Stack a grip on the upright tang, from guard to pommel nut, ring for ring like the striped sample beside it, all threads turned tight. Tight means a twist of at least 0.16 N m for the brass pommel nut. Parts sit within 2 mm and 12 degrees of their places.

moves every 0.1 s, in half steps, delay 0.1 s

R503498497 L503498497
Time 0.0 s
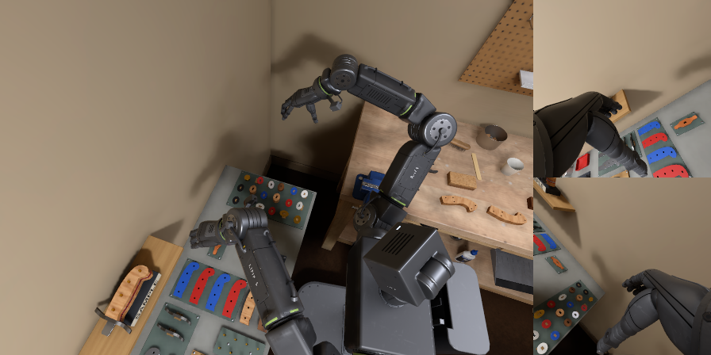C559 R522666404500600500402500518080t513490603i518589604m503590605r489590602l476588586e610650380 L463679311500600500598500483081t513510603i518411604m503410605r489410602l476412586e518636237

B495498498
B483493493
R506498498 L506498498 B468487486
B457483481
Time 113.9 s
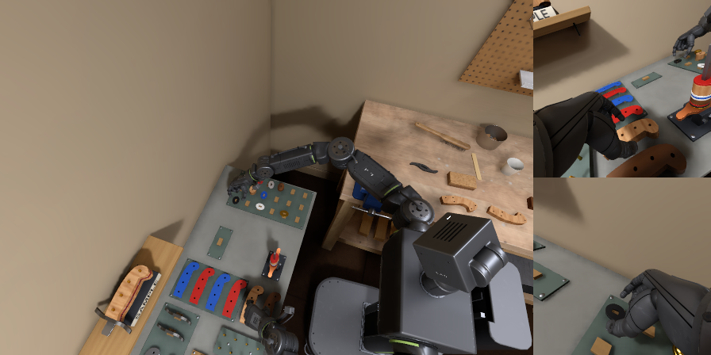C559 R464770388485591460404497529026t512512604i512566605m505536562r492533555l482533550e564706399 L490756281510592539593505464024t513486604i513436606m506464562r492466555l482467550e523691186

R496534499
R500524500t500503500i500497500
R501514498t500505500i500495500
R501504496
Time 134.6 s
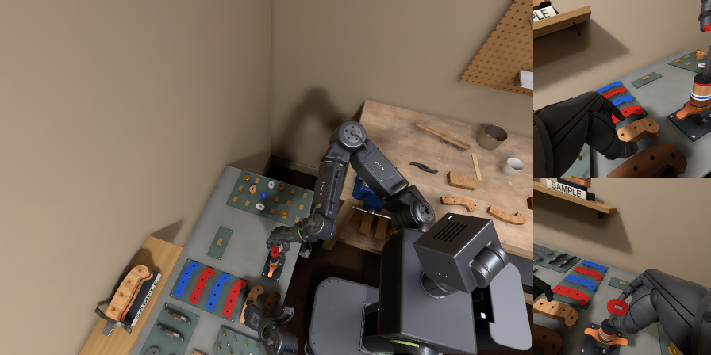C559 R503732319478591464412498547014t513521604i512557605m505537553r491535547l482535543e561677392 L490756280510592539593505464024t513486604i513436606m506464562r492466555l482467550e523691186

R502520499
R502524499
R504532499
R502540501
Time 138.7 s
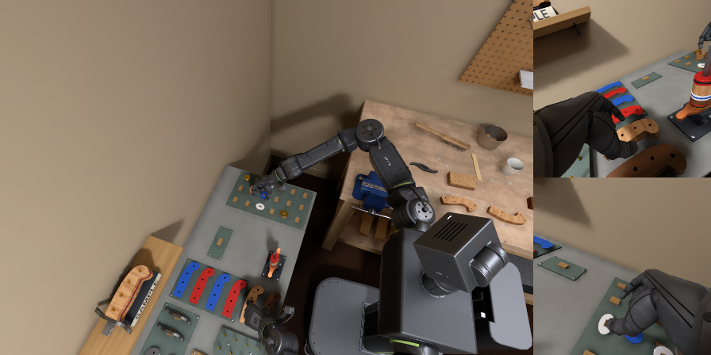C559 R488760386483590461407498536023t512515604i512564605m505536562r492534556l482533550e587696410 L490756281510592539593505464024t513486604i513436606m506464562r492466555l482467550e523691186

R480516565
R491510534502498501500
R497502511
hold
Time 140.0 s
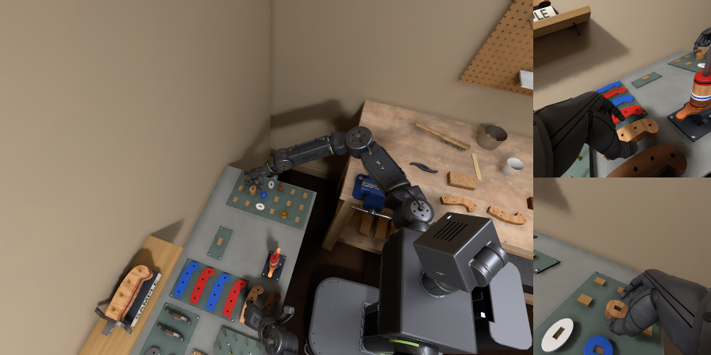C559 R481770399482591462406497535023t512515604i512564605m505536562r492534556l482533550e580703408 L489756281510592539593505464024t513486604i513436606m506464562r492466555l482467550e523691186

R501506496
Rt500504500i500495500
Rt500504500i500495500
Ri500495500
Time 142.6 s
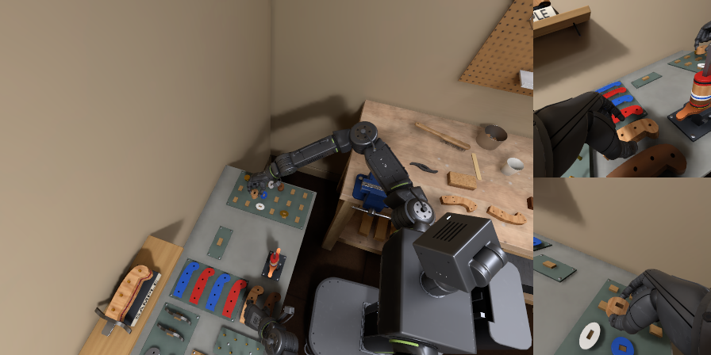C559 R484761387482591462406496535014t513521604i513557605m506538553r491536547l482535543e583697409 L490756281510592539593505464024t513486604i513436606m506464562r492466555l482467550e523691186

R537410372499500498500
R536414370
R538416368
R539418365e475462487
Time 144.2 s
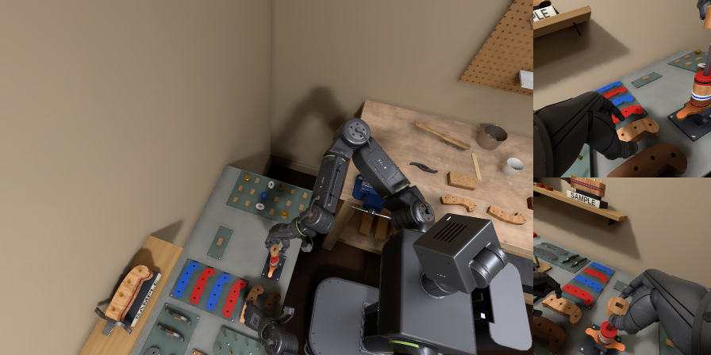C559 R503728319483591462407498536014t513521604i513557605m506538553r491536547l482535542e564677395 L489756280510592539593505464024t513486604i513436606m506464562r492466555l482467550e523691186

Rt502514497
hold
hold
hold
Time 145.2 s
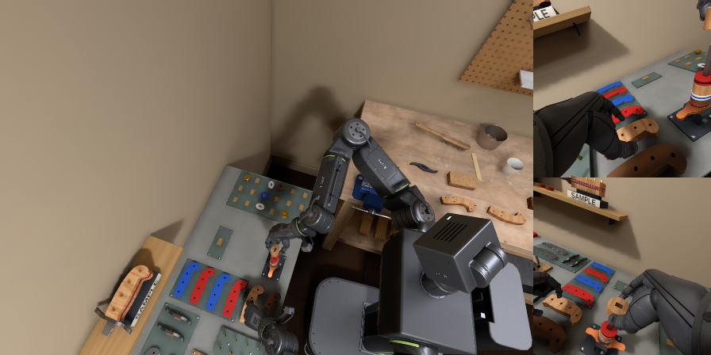C559 R503728319484591462406498535014t513521604i513557605m506538553r491536547l482535542e564677395 L490756280510592539593505464024t513486604i513436606m506464562r492466555l482467550e523691186

R503516503499498498500
R502522501
R502526499
R502534499
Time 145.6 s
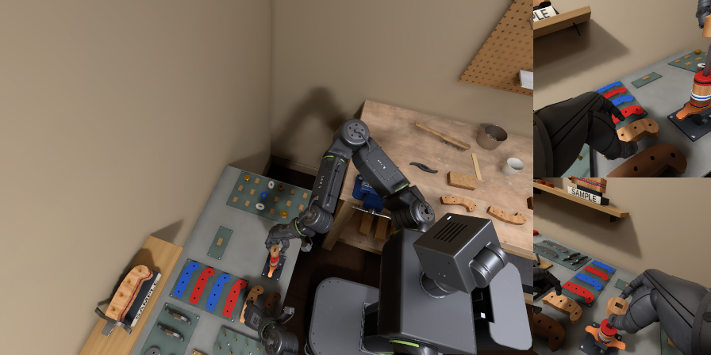C559 R503731319485591462406499534014t513521604i513557605m506538553r491536547l482535542e564679396 L490756280510592539593505464024t513486604i513436606m506464562r492466555l482467550e523691186

R504544499
R504550499
R504552499e487526498
R502548501
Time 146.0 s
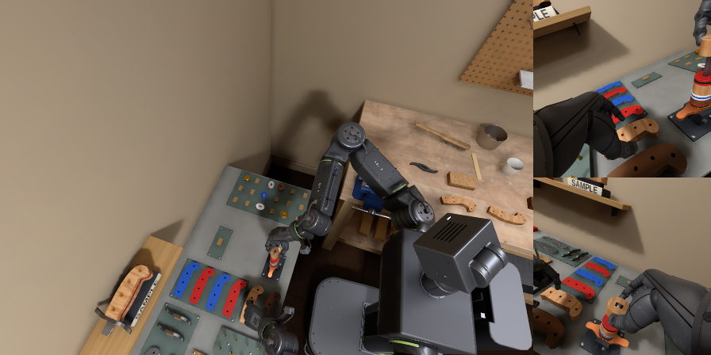C559 R503737319485591462406499534014t513521604i513557605m506538553r491536547l482535542e563682396 L490756280510592539593505464024t513486604i513436606m506464562r492466555l482467550e523691186

R502542501t501511497i501490497
R502532501t500504499i500496499
R502524499t500499500i500501500
R502516499t500499500i500501500
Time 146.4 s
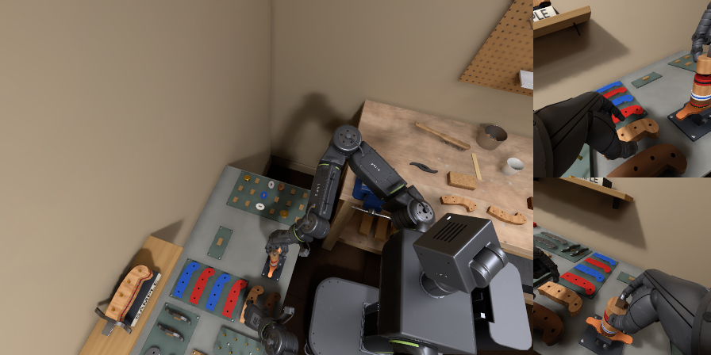C559 R503744319485591462406499534015t513520604i513558605m506538553r491536547l482535542e561686396 L490756280510592539593505464024t513486604i513436606m506464562r492466555l482467550e523691186

Rt500498500i500502500
Rt500498500i500502500
Rt500495500i500504500m500500501r500499501l500500501
Rt500496500i500504500m500499505
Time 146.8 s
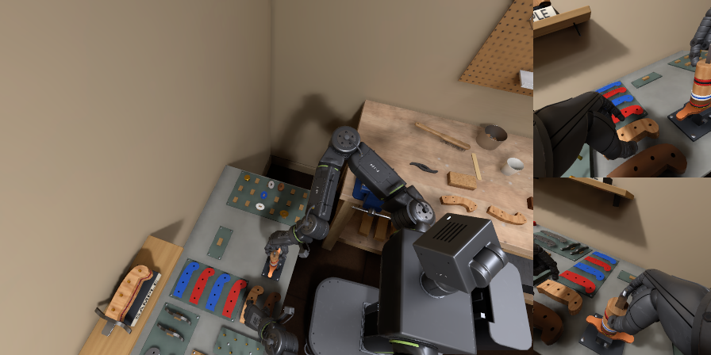C559 R503745319485591462406499534018t513518604i513560605m506538553r491536547l482535542e561687395 L490756280510592539593505464024t513486604i513436606m506464562r492466555l482467550e523691186

Rm500500505r500498505l500499503
R503498503m500500505l501498505
R507496523m500500505l501499504
R510494547501498502500l500500502
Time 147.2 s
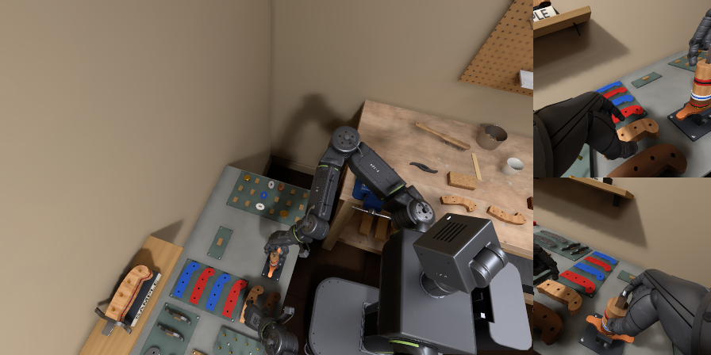C559 R503745319485591462406499534023t513514604i513564605m506537558r491534551l482534546e561687396 L489756280510592539593505464024t513486604i513436606m506464562r492466555l482467550e523691186

R507498571501486502500r500500502l500500501e571502548
R502506585500472500500t500497500i500503500m500500501l500500501
R494514592500460500500
R490520593498454501500t500498500r500500502l500500501
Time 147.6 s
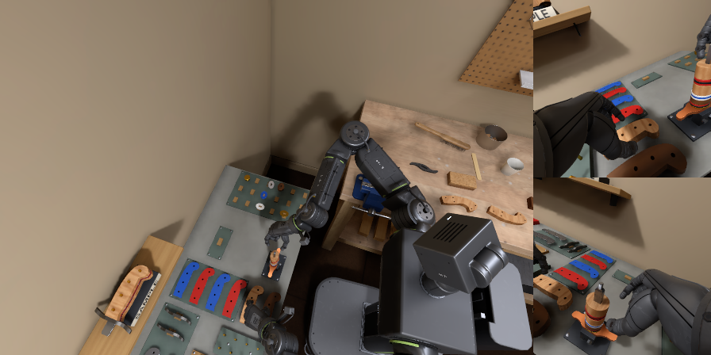C559 R504745329488591461404499526025t513513604i513565605m506537562r491534553l482534548e569688401 L490756280510592539593505464024t513486604i513436606m506464562r492466555l482467550e523691186

R486524592499452502500
R483526589499452502500
R480530587499452502500l501500501e531514514
R476530588499452504500
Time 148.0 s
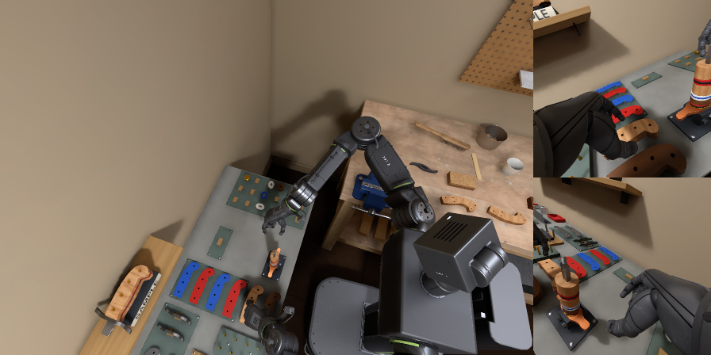C559 R502750343499591458400500501027t513512604i513566605m506537562r491534555l481534549e581689407 L490756281510592539593505464024t513486604i513436606m506464562r492466555l482467550e523691186

R476534587499452504500
R476534587499452504500l500499501
R477536584499450502500
R476536580499450502500
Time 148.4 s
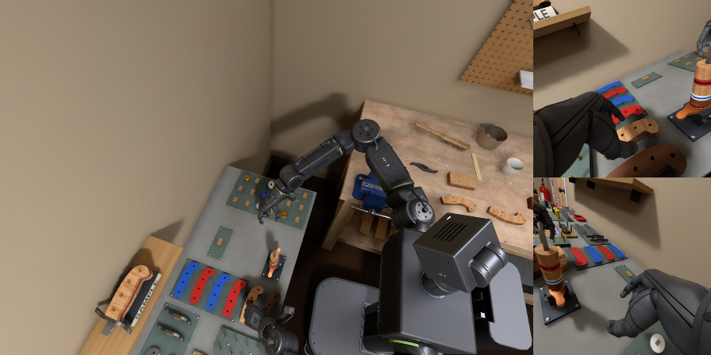C559 R498755357509591459403499477027t513512604i513566605m506537562r491534555l482533550e583694409 L490756281510592539593505464024t513486604i513436606m506464562r492466555l482467550e523691186

R475536578497448503500
R475538578497448503500
R475538578497450503500
R477540576499452502500
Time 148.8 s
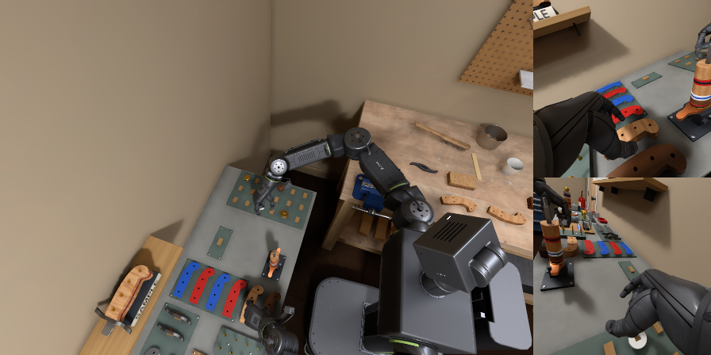C559 R494761369519590462412498452027t513512604i513566605m506537562r491534555l482533550e578703407 L490756281510592539593505464024t513486604i513436606m506464562r492466555l482467550e523691186

R479536571499460502500
R483532561499470502500
R490522543501482502500
R495512525501490502500
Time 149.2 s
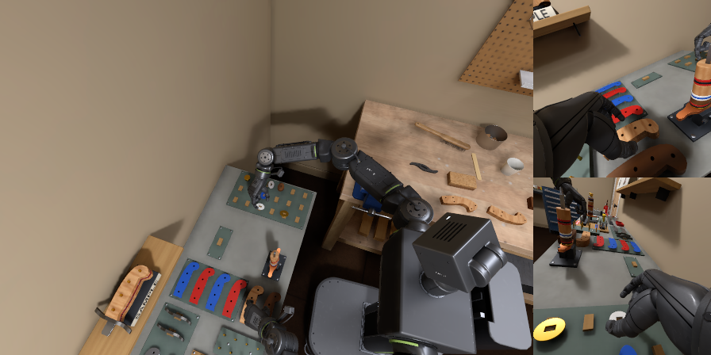C559 R491767380526590465424496435027t513512604i513566605m506537562r491534555l482533550e567710401 L489756281510592539593505464024t513486604i513436606m506464562r492466555l482467550e523691186

hold
hold
R502498499
hold
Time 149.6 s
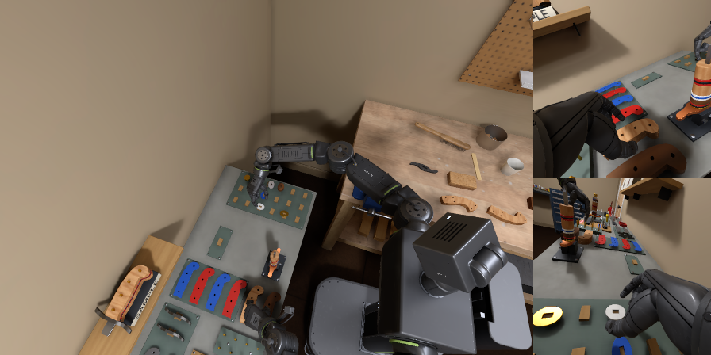C559 R490768382526590466426496433027t513512604i513566605m506537562r491534555l482533550e564712398 L490756281510592539593505464024t513486604i513436606m506464562r492466555l482467550e523691186

hold
hold
hold
R503496497
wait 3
R498510492
R494524487502498499500e480508483
R493536485e477514480
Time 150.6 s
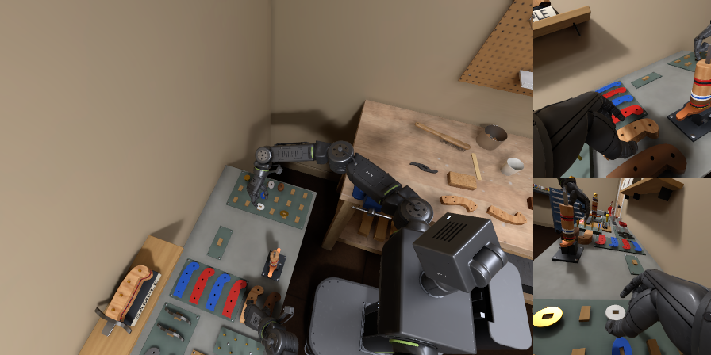C559 R490768382526590466426496433027t513512604i513566605m506537562r491534555l482533550e564712398 L490756281510592539593505464024t513486604i513436606m506464562r492466555l482467550e523691186

R495540489
R498534492
R499524496t500503500i500497500
R501512498t500505500i500495500
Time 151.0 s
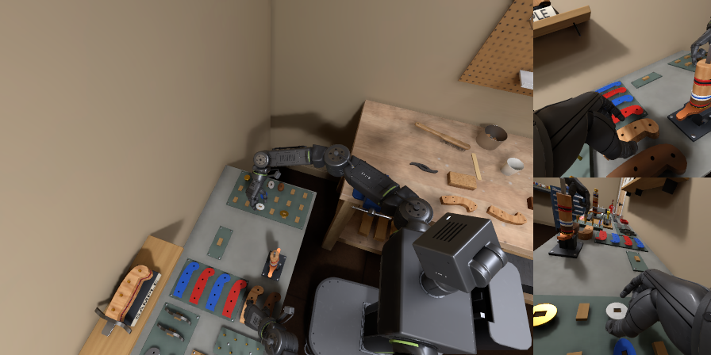C559 R489774380527590467427497432027t513512604i513566605m506537562r491534555l482533550e561714396 L489756281510592539593505464024t513486604i513436606m506464562r492466555l482467550e523691186

R503506497t500505500
Rt500504500i500495500
Rt500504500i500496500
Rt500504500i500496500
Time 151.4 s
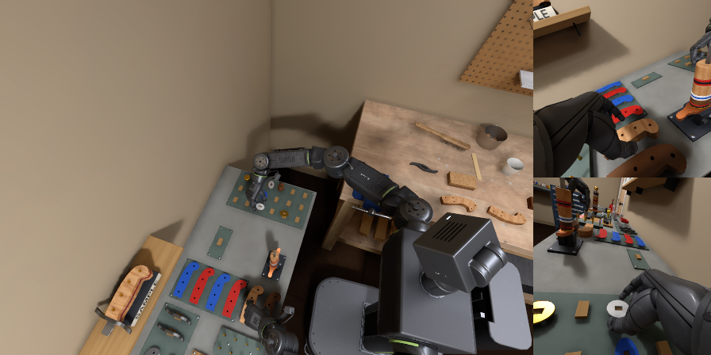C559 R489775380527591467427497432020t513517604i513562605m506537562r491534555l482533550e561715395 L490756281510592539593505464024t513486604i513436606m506464562r492466555l482467550e523691186

Rt500504500i500496500
Rt500499500i500499500
Rt500505499i501494499l501500499
Rt501511497i502489497m500500497r500500498l501500498
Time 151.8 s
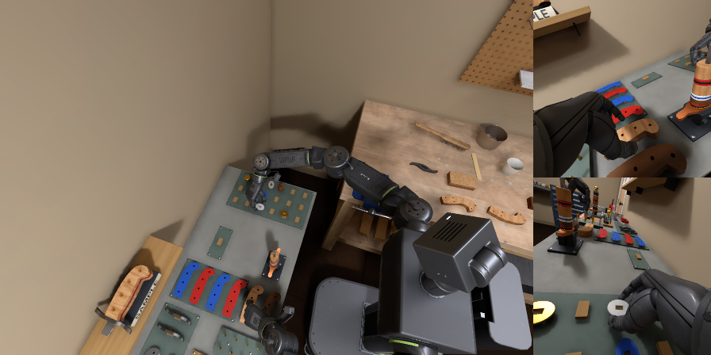C559 R489775380527591467427497432016t513519605i512559605m506537562r491534555l482533550e561715395 L490756281510592539593505464024t513486604i513436606m506464562r492466555l482467550e523691186

Rt501515496i502486496
R503494497r500500497l501500498
R505476490500504500500t501514496i501486496m500500497l501500498
R507456481500510500500t501514497r500500498
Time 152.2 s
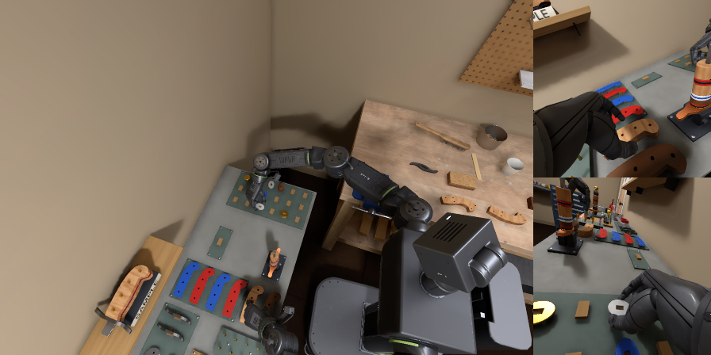C559 R489775380527591467427497432014t513521604i513557605m506537559r491534553l482533548e561715395 L490756281510592539593505464024t513486604i513436606m506464562r492466555l482467550e523691186

R511438467500524500500m500500497r500500498l500500498
R515428458501536502500m500500497r500500498l500500498
R516426449500546500500e571442548
R519426444500550500500m500500498r500500498l500501498
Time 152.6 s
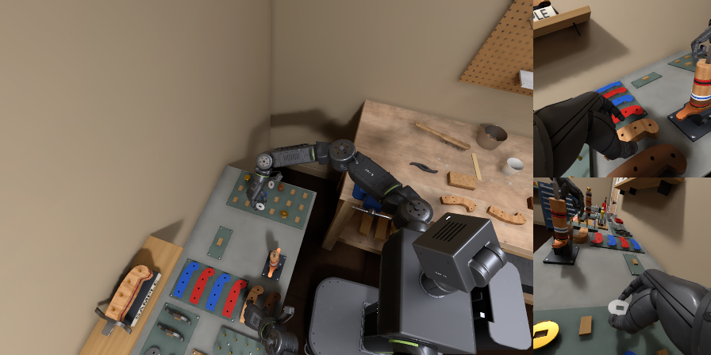C559 R489768376524591465421497439014t513521604i512557605m506537556r492533551l482533546e567710401 L489756281510592539593505464024t513486604i513436606m506464562r492466555l482467550e523691186

R520428440498552501500
R519430438498554501500
R520432435498554501500m500501499r500501499l500501499
R520434434498554501500
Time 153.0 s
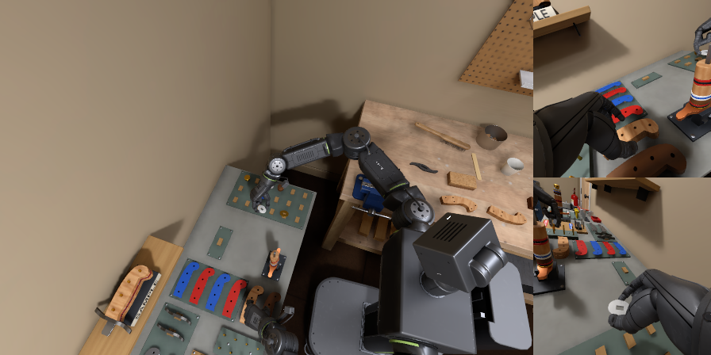C559 R492757368513591461407498463014t513521604i512557605m506537554r492533549l482534544e578701407 L490756281510592539593505464024t513486604i513436606m506464562r492466555l482467550e523691186

R521434431498552501500
R521436429496552501500
R521438429496552499500r500501499l500501499e507444494
R522440427498552499500
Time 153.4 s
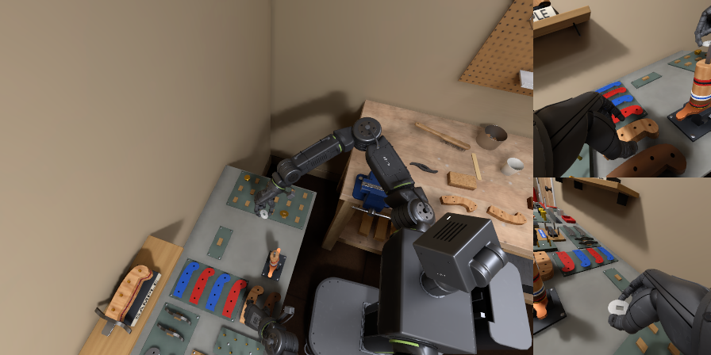C559 R494748358502591459401498490014t513521604i512557605m506538553r492534548l482534544e583690408 L490756281510592539593505464024t513486604i513436606m506464562r492466555l482467550e523691186

R520442427498552501500
R519444425499552502500
R519446423499554502500t500514496r500501499
R518448421499554502500
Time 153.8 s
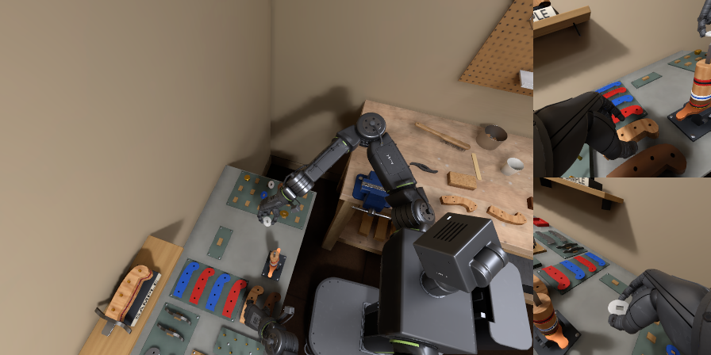C559 R497739347492591459401498517014t513521604i512557605m506538553r492535547l481535543e582684407 L490756281510592539593505464024t513486604i513436606m506464562r492466555l482467550e523691186

R520454419499554502500e432454454
R521460416498554501500e421446440
R522470414500554500500e412436422
R524480412500552500500e409428404
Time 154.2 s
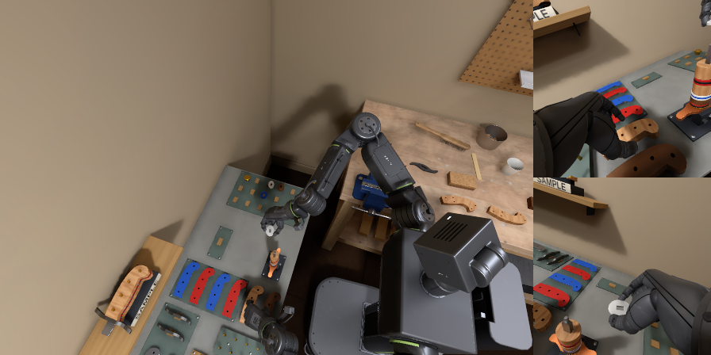C559 R499732335480591463410498544014t512521604i512557605m506538553r492536547l481535543e573678401 L490756281510592539593505464024t513486604i513436606m506464562r492466555l482467550e523691186

R523494416500544500500e414428394
R519502425500534500500e429434396
R516506447500522500500
hold
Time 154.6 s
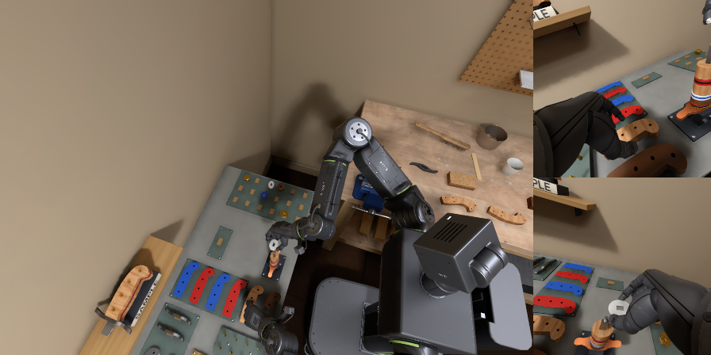C559 R502730322472591469423498564014t512521604i512557605m506538553r492536547l481535543e560667386 L489756280510592539593505464024t513486604i513436606m506464562r492466555l482467550e523691186

hold
hold
hold
hold
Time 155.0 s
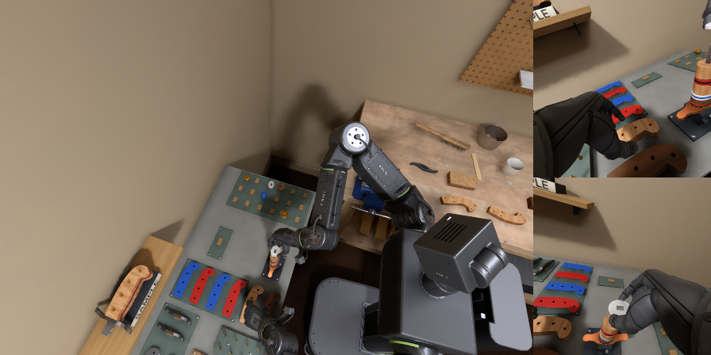C559 R503731318470591471427498568014t512521604i512557605m506538553r492536547l481535543e557664381 L490756280510592539593505464024t513486604i513436606m506464562r492466555l482467550e523691186

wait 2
R502500501
R501500504
hold
R501500502501502502500
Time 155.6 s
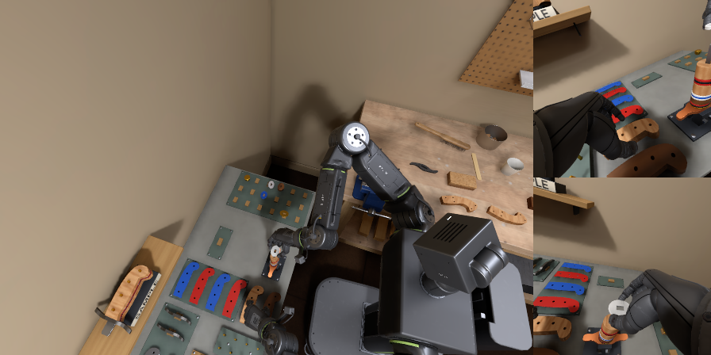C559 R503731319470591470427498568014t512521604i512557605m506538553r492536547l481535543e557664381 L489756280510592539593505464024t513486604i513436606m506464562r492466555l482467550e523691186

hold
hold
R504498499500500500500
hold
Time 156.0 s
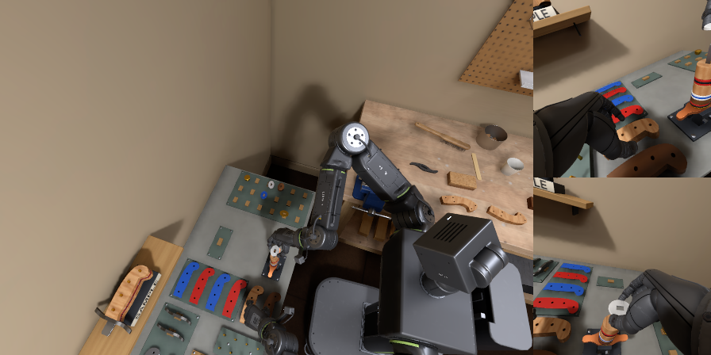C559 R503731319470591471427498569014t512521604i512557605m506538553r492536547l481535543e557664381 L489756280510592539593505464024t513486604i513436606m506464562r492466555l482467550e523691186

R502498499500496500500
R502502499498490501500
R502506499498488499500
R502512499
R502516499
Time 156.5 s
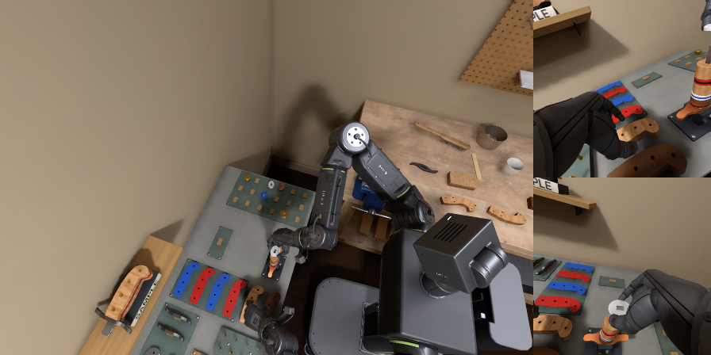C559 R503731318471591469425498566014t512521604i512557605m506538553r492536547l481535543e558665382 L490756280510592539593505464024t513486604i513436606m506464562r492466555l482467550e523691186

R502522499498498501500
R502528499
R502536501
R502538501e484518496
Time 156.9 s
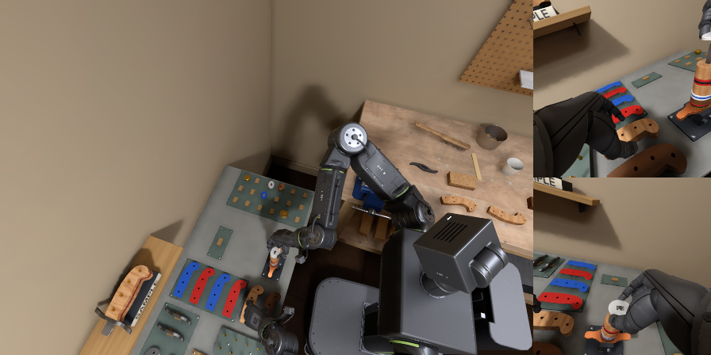C559 R503734318472590468423499564014t512521604i512557605m506538553r492536547l481535543e557667383 L489756280510592539593505464024t513486604i513436606m506464562r492466555l482467550e523691186

R504536501
R502530501t501507499i501493499
R504524501t501500500i500499500
R502518501t500499500i500501500
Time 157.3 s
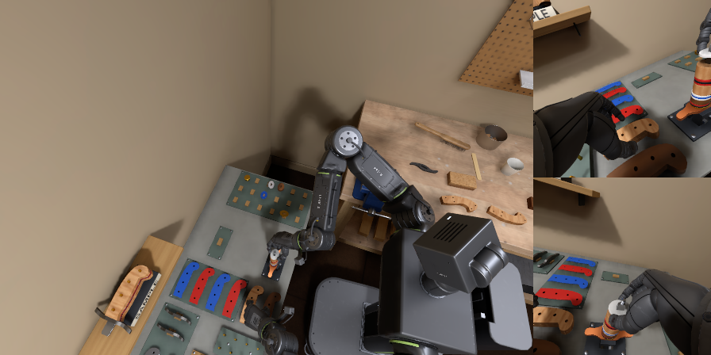C559 R503740318472590468423499564014t512521604i512557605m506538553r492536547l481535543e555670382 L489756280510592539593505464024t513486604i513436606m506464562r492466555l482467550e523691186

Rt500498500i500501500
Rt499498500i500502500
Rt499498500i500502500
Rt500497500i500503500
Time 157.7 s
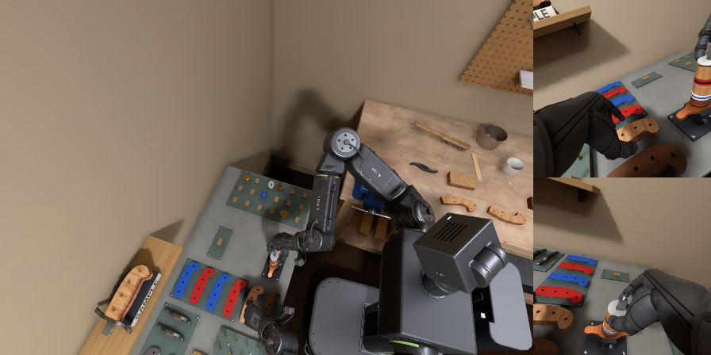C559 R503742318472590468423499564018t513518604i512559605m506538553r492536547l481535543e554671382 L489756280510592539593505464024t513486604i513436606m506464562r492466555l482467550e523691186

Ri500503500m500499504r500498502l500500501
Rm500500505r500498505l501498504
R505496511m500500505r500499504l501497504
R512492534t500499500i500501500m500500505r500501504l500499503
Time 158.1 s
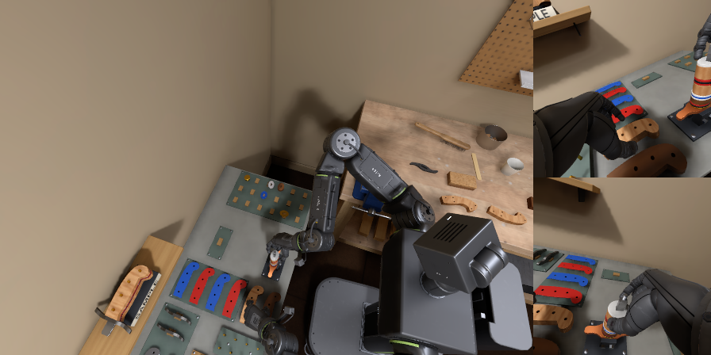C559 R503743318472590468423499564022t512515604i512563605m506537556r492534549l482535544e554671382 L490756280510592539593505464024t513486604i513436606m506464562r492466555l482467550e523691186

R520490565500496500500r500500504l500500501e559500557
R525494599500492500500m500499503l500500501e590512584
R526504622500486500500l500500501e618536607
R526516634501484502500r500500502l500500501e638576619
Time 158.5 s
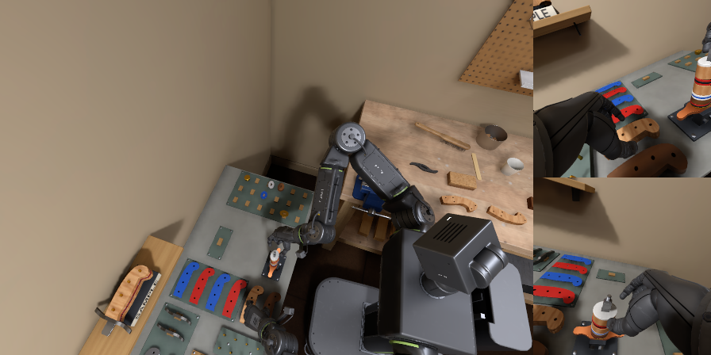C559 R504742326472590467422499563023t512515604i512564605m506537561r492534554l482533547e560671389 L489756280510592539593505464024t513486604i513436606m506464562r492466555l482467550e523691186

R523528639501482502500l500500501e648604610
R521538640502482501500l501500502e651614593
R519542640502484501500e650604570
R519546640502484501500
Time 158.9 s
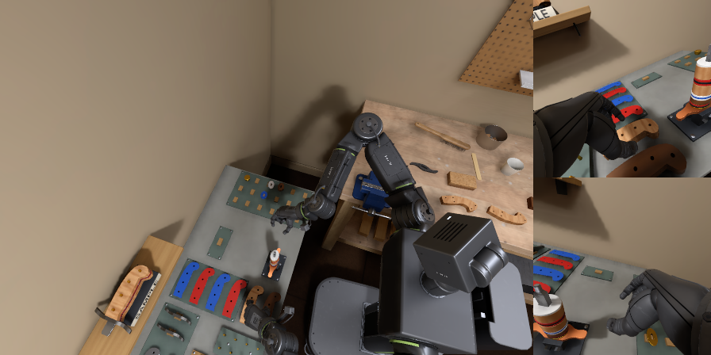C559 R508745346475590465417499556023t512515604i512564605m506536562r492534556l482533548e582684407 L490756281510592539593505464024t513486604i513436606m506464562r492466555l482467550e523691186

R519548640502484501500
R519550639502482501500
R518550637502482501500
R518552637502482501500
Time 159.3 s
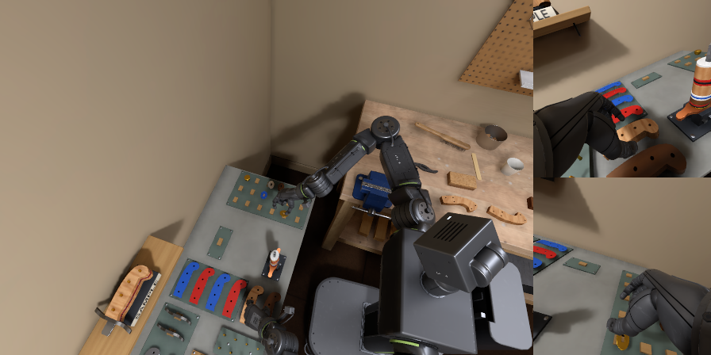C559 R510752367478590463412498548023t512515604i512564605m506536562r492534556l482533549e602696413 L490756281510592539593505464024t513486604i513436606m506464562r492466555l482467550e523691186

R519550634501482502500
R519552634503482503500
R518546624503486503500
R515538606503490503500
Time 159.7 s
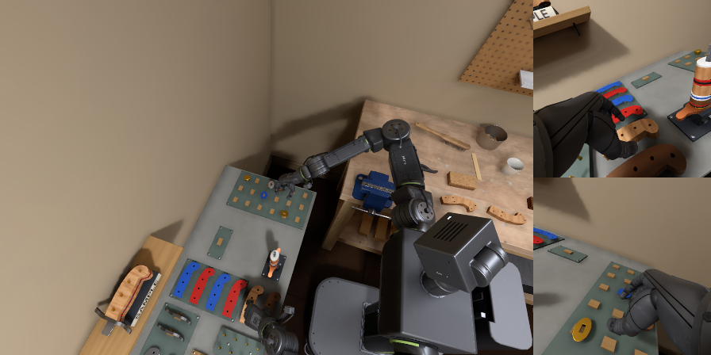C559 R513760388482590461408498539023t512515604i512564605m506536562r492534556l482533549e613700413 L490756281510592539593505464024t513486604i513436606m506464562r492466555l482467550e523691186

R511526578
R507516546502496501500
hold
hold
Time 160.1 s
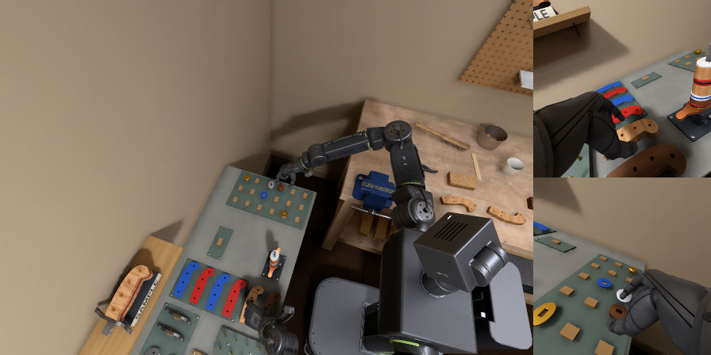C559 R514766402482590461406497535023t512515604i512564605m506536562r492534556l482533549e614701413 L490756281510592539593505464024t513486604i513436606m506464562r492466555l482467550e523691186

hold
hold
hold
R493510498
R487524500e473506502 Le498500501
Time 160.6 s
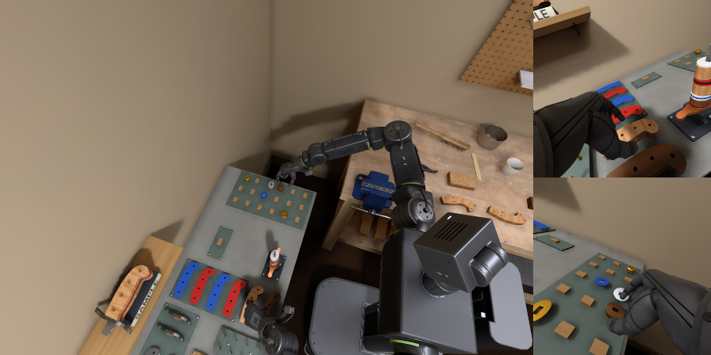C559 R514766403482591462406496534023t512515604i512564605m506536562r492534556l482533549e614701413 L490756281510592539593505464024t513486604i513436606m506464562r492466555l482467550e523691186

R484536501e467508502
R485540500
R492534500
R498524499t500503500i500497500
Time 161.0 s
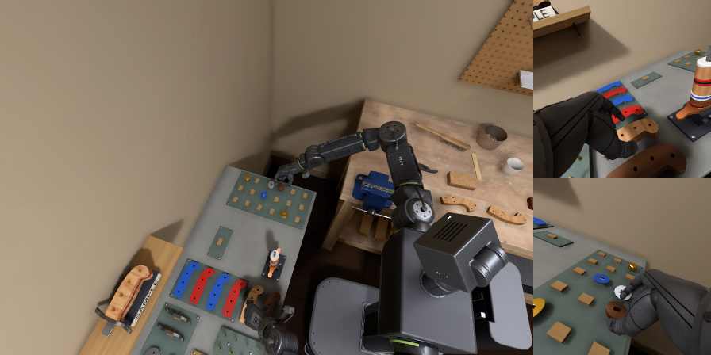C559 R512771403483591462406497534023t512515604i512564605m506536562r492534556l482533549e611702413 L490756281510592539593505464024t513486604i513436606m506464562r492466555l482467550e523691186

R501514498t500505500i500495500
R501506496
Rt500504500i500495500
Rt500504500i500495500
